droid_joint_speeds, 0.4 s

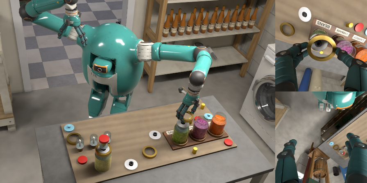R joints 129 60 -51 106 136 -115 3, 278 -112 399, 1 0 -100, 0 100 0, 126, tips 0 -75 146, 12 74 147, -12 74 147. L joints 123 113 -103 91 -75 97 149, 356 569 201, 0 -1 -100, -84 54 -1, 65, tips 0 43 145, 12 -39 146, -12 -38 146. Torso joints 463. Base. Camera 1561 620 1259, -75 -20 -63, -33 94 10

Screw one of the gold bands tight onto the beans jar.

[0.03, -0.02, 0.00, 0.01, 0.02, 0.01, 0.05, 0.00, 0.000, 0.000, 0.000, 0.000, 0.000, 0.000, 0.000, 0.000, 0.000, 0.00, 0.04, 0.00, 0.01, 0.00, 0.00, -0.03, 0.60, 0.000, 0.000, 0.000, 0.000, 0.000, 0.000, 0.000, 0.000, 0.000, 0.000, 0.003, -0.002, -0.003]
